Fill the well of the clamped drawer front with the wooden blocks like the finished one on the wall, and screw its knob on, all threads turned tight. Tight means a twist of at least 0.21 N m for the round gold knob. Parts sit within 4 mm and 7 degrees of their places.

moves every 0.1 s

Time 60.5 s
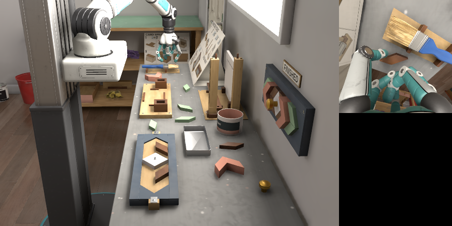C524 R501642758500600500411500546065t500460646i479507587m524532647r476533647l514505611e464538672

hold
hold
R499504499l504501493
R499509500
R499513500l504501493
R499513500l504501493
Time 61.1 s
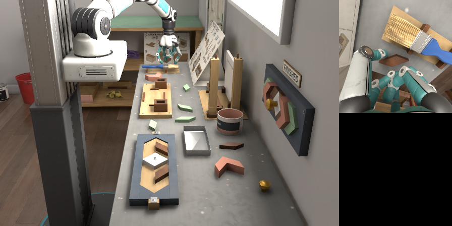C524 R501645758500600500411500546065t500460646i479507587m524532647r476533647l514505612e464540672

R499512499l504501494
R499509499
R500504499
hold
hold
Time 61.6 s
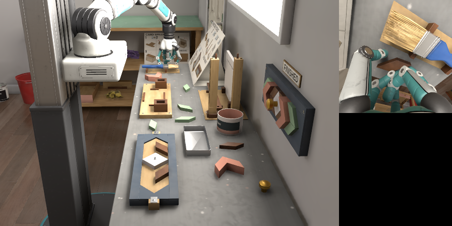C524 R501650758500600500411500546065t500460646i479507587m524532647r476533647l514505613e464543673

hold
Rt500503503m498497501r502497501
hold
Rt500503502
Rt500507500m498497501r502497501
Rt500508500m498497501r502497501
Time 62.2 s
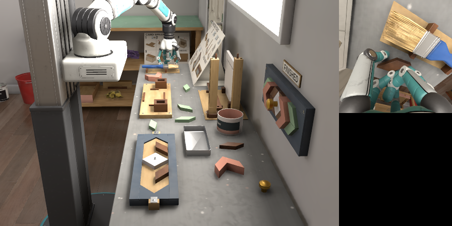C524 R501650758500600500411500546055t500466649i479507587m521529648r479530648l514505613e464543673

Rt500508499
Rt500509499m498497501r502497501
Rt500509498m498497501r502497501
Rt500508498m497497500r502497500
Rm497496499r503496499
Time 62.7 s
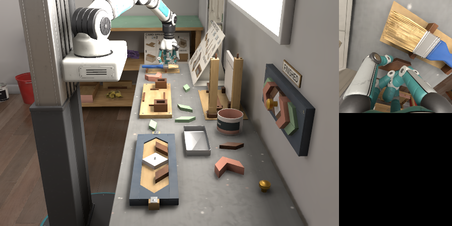C524 R501650758500600500411500546040t500479647i479507587m518525649r481526649l514505613e464543673

Rm496495499r503495499
Rm497495499r503496499
Rm497495499r503496499
Rm497495499r503496499
Rm497495499r503496499
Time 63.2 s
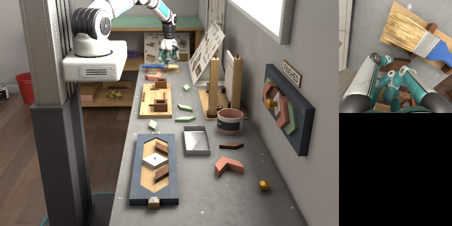C524 R501650758500600500411500546031t500479647i479507587m514520648r485521648l514505613e464543673

Rt500503499m496494498r503496499
Rt500505498m496493497r503495499
Rt500506497m496493497r503495498
Rr503493498
Rt500507496r503493497
Rt500508496m498494497r502493497
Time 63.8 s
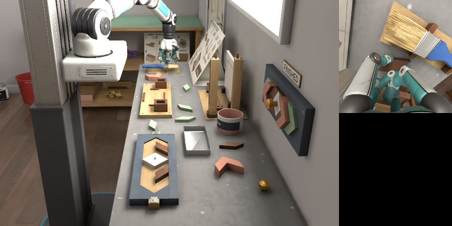C524 R501650758500600500411500546027t500478647i479507587m512517647r488518648l514505613e464543673

Rt500502499i501499504m500499499r500499499l502501496
R499493499
R499484498
R499471495500502500500
R499461490500505500500l502501496
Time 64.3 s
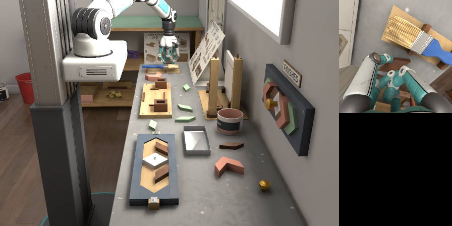C524 R501644758500600500412500547028t500478647i479507587m512518647r488518647l514505613e464538672

R501465476500512500500m500499499
R502478460500519500500
R503489450500524500500
R503494444500528500500
R504497439499531500500
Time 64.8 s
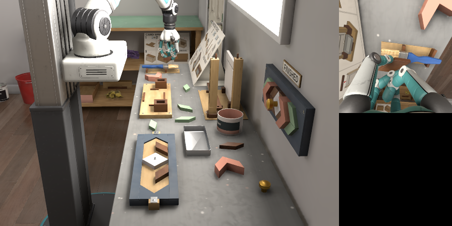C524 R503633737500600501434500575028t500478647i479507587m512518647r488519647l514505613e464514660

R503499436499532500500
R503499436499532500500
R503499437499532500500
R504499437500532500500
R504499437500532500500
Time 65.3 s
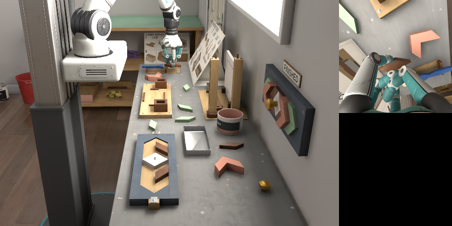C524 R505633706500600500483500599028t500478647i479507587m512519647r488519647l514505613e464498643

R503499436499532501500
R503499437499531501500
R504499437499531500500
R504499437499532500500
R503499437500532500500
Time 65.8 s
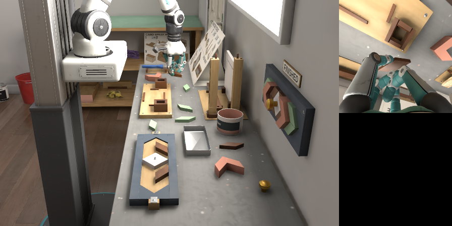C524 R507633669500600500547500588028t500478647i479507587m512519647r488519647l514505613e464488626

R503499437500531500500
R503499437499531500500
R503499437499532500500
R502499437499532500500
R500499437499532500500
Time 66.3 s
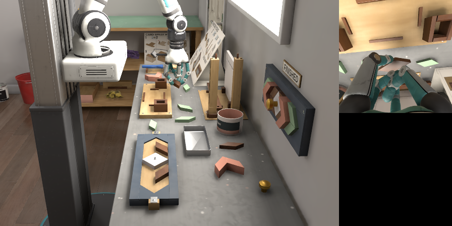C524 R509633635500600501589500546028t500478647i479507587m512519647r488519647l514505613e463483610

R498499437499532500500
R497499437499532499500
R496499437499532499500
R494499437499532500500
R493499437499531500500
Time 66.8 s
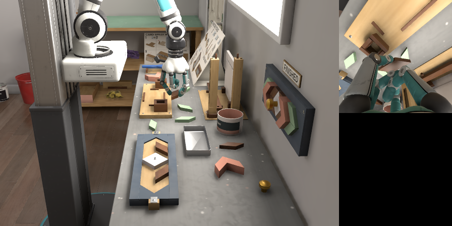C524 R507633601500600501599500487028t500478647i479507587m512519647r488519647l514505613e460480596

R492500436499531500500
R491500436499532500500
R490499437499532500500
R489499437499532500500
R489500437499532501500
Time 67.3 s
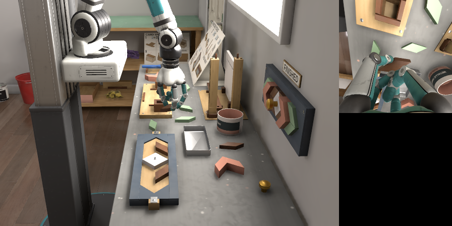C524 R503633571501600501578500438028t500478647i479507587m512519647r488519647l514505613e458480583

R489500437499531501500
R489499437499531500500
R490499437499532500500
R490500437499532501500
R490500436499532501500
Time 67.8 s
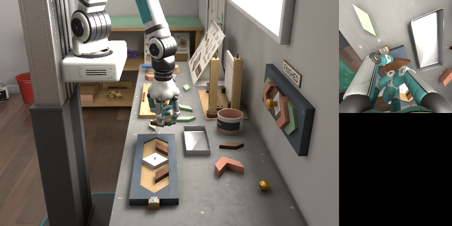C524 R496633534500600501523501403028t500478647i479507587m512519647r488519647l514505613e457483569

R489499437499531500500
R489499437499531500500
R490499437499532501500
R490500437499532501500
R489500438499531500500
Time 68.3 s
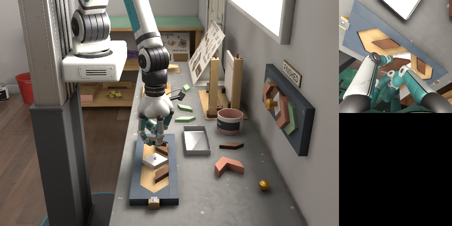C524 R490633500500600501464501407028t500478647i479507587m512519647r488519647l514505613e456489552

R489502441499530500500
R491508449499526500500
R493515461499520500500
R496517479499512500500
R499515492
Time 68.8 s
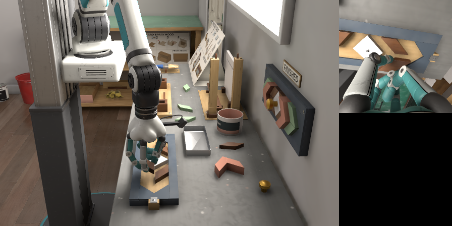C524 R485639476500600501428501430028t500478647i479507587m512519647r488519647l514505613e456500537

R500507499
hold
hold
R500499501500500500500
hold
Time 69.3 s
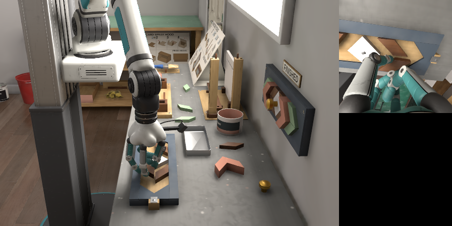C524 R486641476500600500428500430028t500478647i479507587m512519647r488519647l514505613e457501536

hold
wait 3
R499499503
hold
R500499502
hold
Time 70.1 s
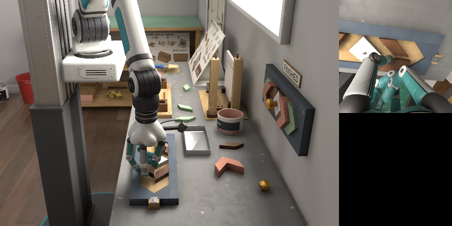C524 R486641476500600500428500430028t500478647i479507587m512519647r488519647l514505613e457501537

hold
R499500501
R499500501500498500500
R499501501500496500500
R499502501
R499504501500499500500
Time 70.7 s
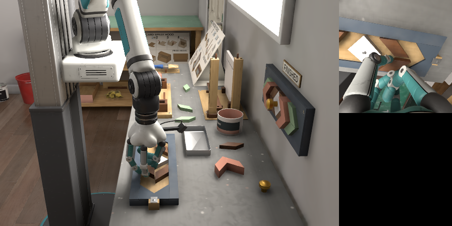C524 R485642476500600500431500428028t500478647i479507587m512519647r488519647l514505613e457502536

R499504501
R500503501
hold
R500501501
R500502501
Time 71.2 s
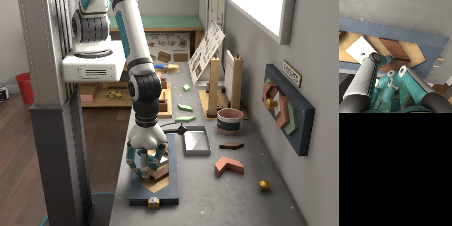C524 R486644476500600500431500428028t500478647i479507587m512519647r488519647l514505613e458503535

R500503501
R500502501
hold
hold
Rt500497499m501502500r499502500
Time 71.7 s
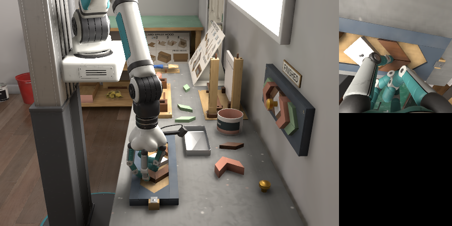C524 R486645476500600500431500428028t500478647i479507587m512519647r488519647l514505613e458503535

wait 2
Rt500497500m501501500r499501500
Rt500496500m501501500r498501500
Rt500496501m501501500
Rt500496501m501502500r498502500
Rr498503501
Rt500499500m501502500r498504501
Rm502502500
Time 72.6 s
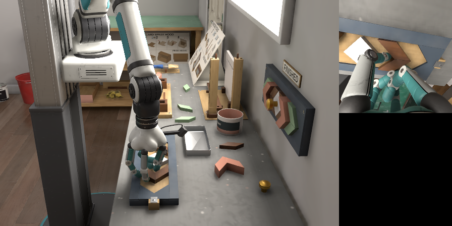C524 R486645476500600500431500428039t500470647i479507587m514522647r485521647l514505613e458503535

Rr499503501
Rr500502501
R499499501i501500506l507502485
R499493501500499500500r500502502
R500487500501496499500r500501502
R502488498503486498500r499499500l506502486
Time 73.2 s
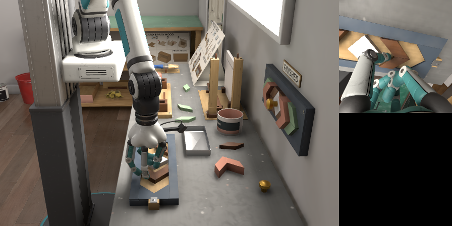C524 R486641476501600501435502424042t500470647i479507587m516524647r485524649l515505611e457502536

R504494496505477496500t500501500m500499500r499499498
R505498495506473496500
R505499494506472497500
R506499495507472497500t500501500m501500500
R506500496507473498500r499500500
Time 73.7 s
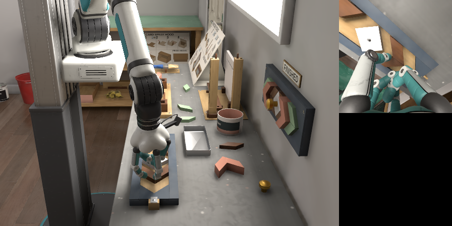C524 R489641474503599515480515403041t500471647i479508587m516523647r484523647l515506611e457506531

R504505496506477499500
R503510499505483499500
R502508506503491500500
R500503513
R499499516
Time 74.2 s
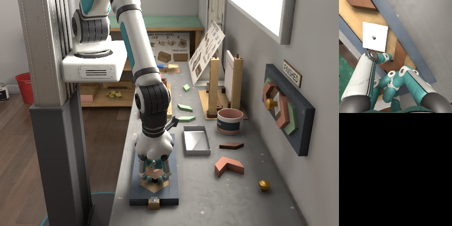C524 R490644476500598521501521402041t500472647i479508587m517523647r483523647l515506611e460511528

R499499516
R499499515
R499499514
R499499511
R500499508
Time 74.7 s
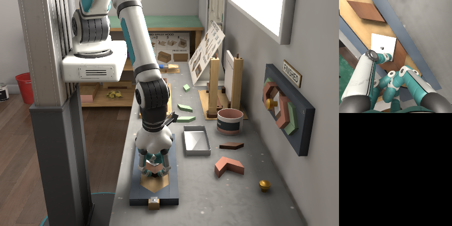C524 R490644483500598521501521402041t500472647i479508587m517523647r483523647l515506611e460508531

hold
R500499502
hold
R499499501
hold
R499494500
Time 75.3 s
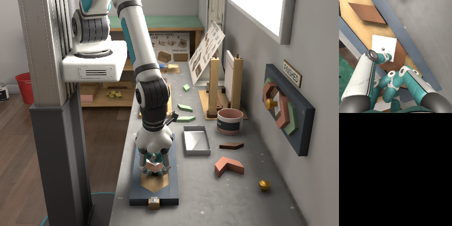C524 R490644483500598521501521402041t500472647i479508587m517523647r483523647l515506611e460507532

R500487498499499500500
R500481499494499499500
R499479502489500499500
R499480503487500500500
R499483502487500500500
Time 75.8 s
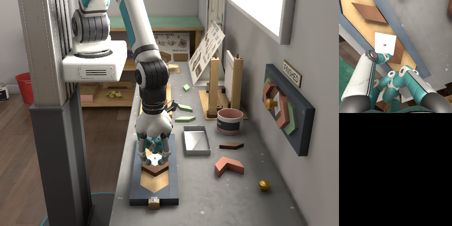C524 R490635483500600508501508400041t500472647i479508587m517523647r483523647l515506611e458499540

R500489501491500500500
hold
hold
hold
hold
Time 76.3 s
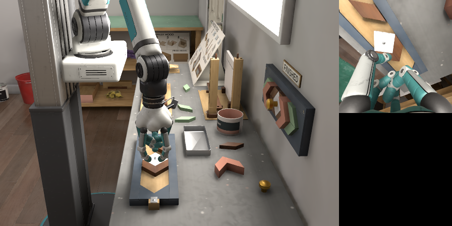C524 R490633483500600500501500400041t500472647i479508587m517523647r483523647l515506611e457495543

B499499500
B497494500
B493486500
B489477500
B484469500
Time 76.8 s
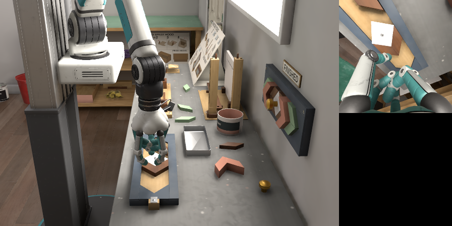C524 R487633476500600500501500400041t500472647i479508587m517523647r483523647l515506611e454495538

B481463499
B478458499
B477455499
B476453500
B477453500
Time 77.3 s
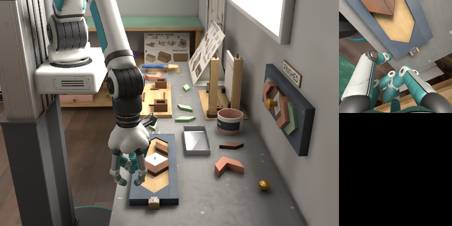C524 R475633451500600500501500400041t500472647i479508587m517523647r483523647l515506611e443495515

B477455500
B479460499
B482465499
B486471500
B489479500
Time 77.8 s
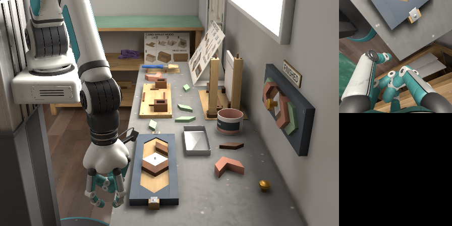C524 R465633432500600500501500400041t500472647i479508587m517523647r483523647l515506611e432495494

B493488500
hold
hold
hold
hold
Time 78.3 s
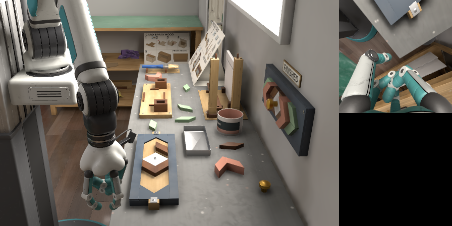C524 R464633430500600500501500400041t500472647i479508587m517523647r483523647l515506611e431495491

hold
hold
hold
Rt500496500m502503500r498504500
hold
Rr498503500
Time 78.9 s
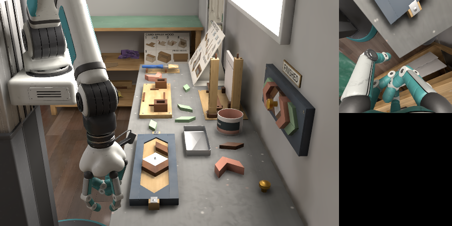C524 R464633430500600500501500400046t500469647i479508587m518525647r482525647l515506611e431495491

hold
hold
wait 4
R505499506500495500500
R511499513500489500500
R519499522500482500500
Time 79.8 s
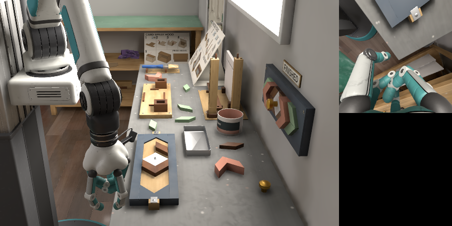C524 R466633432500600500509500400049t500468647i479508587m519526647r481526647l515506611e432495492

R527499530500475500500
R532500535500471500500
R534499537500468500500
R534499538500467500500
R534499538500468499500
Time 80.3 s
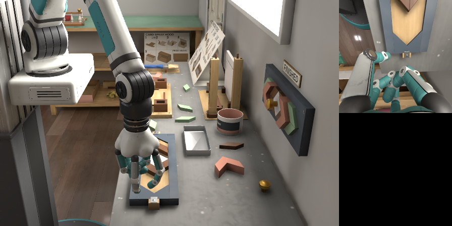C524 R483633450499600500559500419049t500468647i479508587m519526647r481526647l515506611e439493501

R534499538500468499500
R534499538500467500500
R534499537500467500500
R534500537501468500500
R533500537501468500500
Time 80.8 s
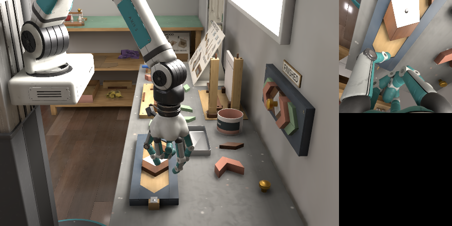C524 R502633471499600499595500468049t500468647i479508587m519526647r481526647l515506611e448493510

R534499537501468499500
R534498538501468499500
R533499538500468500500
R534499537500467500500
R534499537501467499500
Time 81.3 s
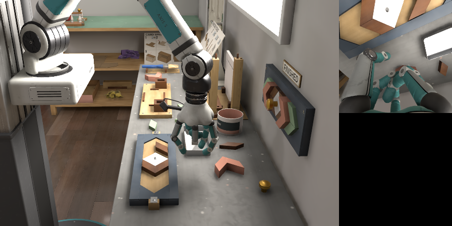C524 R521633491499600499596501529049t500468647i479508587m519526647r481526647l515506611e457496519

R534499537501468499500
R533500537500468500500
R534499537500468500500
R534499537501468499500
R534500536501467499500
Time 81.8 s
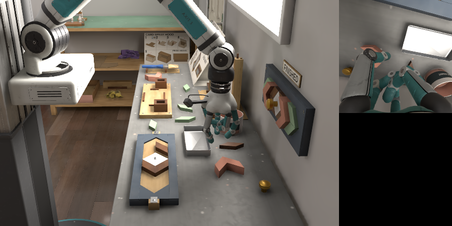C524 R540633511499600500562501579049t500468647i479508587m519526647r481526647l515506611e466502528

R533502535500468499500
R529510532500472500500
R523517526500477500500
R514519515501486499500
R505515506501494499500
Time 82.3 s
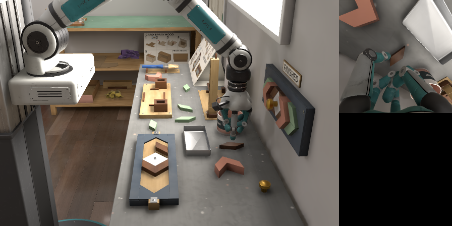C524 R554639527499600500520500598049t500468647i479508587m519526647r481526647l515506611e476512534

R500508500
R499502499
hold
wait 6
R499499499
R499499498
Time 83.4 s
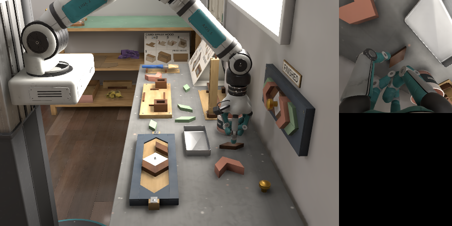C524 R555642527500600500518500598049t500468647i479508587m519526647r481526647l515506611e477513534

hold
hold
hold
R499504501l504500494
R500510502
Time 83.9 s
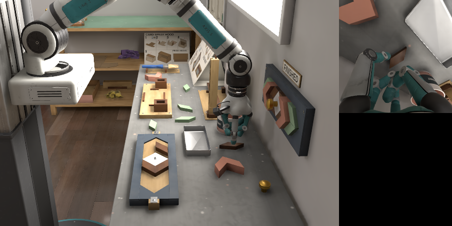C524 R555642526500600500518500598049t500468647i479508587m519526647r481526647l515505611e477514534

R500513501
R500513500l504501494
R499512500
R499509500
R499505500
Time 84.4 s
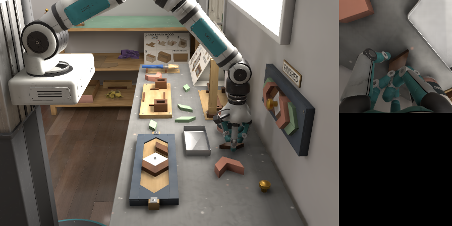C524 R555650527500600500518500598049t500468647i478507588m519526647r481526647l514505613e480518534

hold
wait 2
Rt500504502m498497501r502497501
hold
Rt500505501
Rt500508499m498497501r502497501
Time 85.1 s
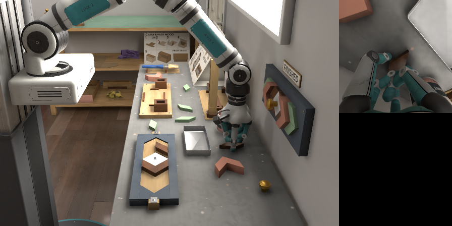C524 R555650527500600500518500598042t500472649i478507588m517524648r483524648l514505613e480518534

Rt500508498m498497500r502497500
Rm497496499r503496499
Rm497496499r503495499
Rm497496499r503495499
Rt500502499m497496499r503496499
